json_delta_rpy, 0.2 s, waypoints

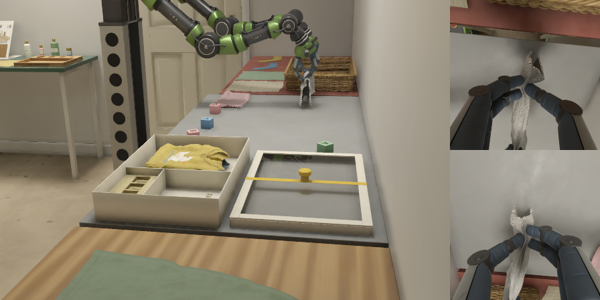R 759 -169 132, 0 0 -100, -97 -23 0, 1, tips 0 -8 142, 12 10 144, -12 10 145. L 761 4 133, 0 0 -100, 100 2 0, 1, tips 0 8 142, 12 -9 144, -12 -10 144. Base. Camera 901 -2370 560, -21 92 -32, 98 21 -3

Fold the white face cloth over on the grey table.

{"right": {"position": {"x": 1.8, "y": -0.3, "z": 4.4}, "rotation": {"roll": -0.2, "pitch": 0.1, "yaw": 0.2}, "grip": 0.00, "thumb": {"thumb_x": 0.0, "thumb_y": 17.8, "thumb_z": -9.3}, "index": {"index_x": 0.0, "index_y": -13.1, "index_z": -5.6}, "middle": {"middle_x": 0.0, "middle_y": -14.7, "middle_z": -6.4}}, "left": {"position": {"x": 2.0, "y": 0.4, "z": 4.3}, "thumb": {"thumb_x": 0.0, "thumb_y": -16.8, "thumb_z": -9.0}, "index": {"index_x": 0.0, "index_y": 13.7, "index_z": -6.0}, "middle": {"middle_x": 0.0, "middle_y": 13.8, "middle_z": -6.1}}, "base": {"forward": -0.4, "left": 0.2, "turn_left": 0.0}}
